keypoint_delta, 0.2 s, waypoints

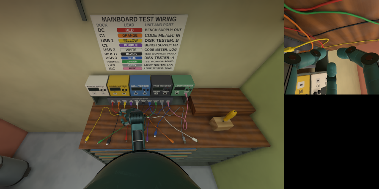R -127 670 368, -66 68 32, -71 -42 -56, 23, tips 0 -20 153, 17 10 152, -17 10 152. Base. Head 0 50. Camera 763, 0 77 64, 100 0 0

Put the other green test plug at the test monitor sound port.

R433513494457492408498495391t500501500i499500501m500500500 B500500500 E499496
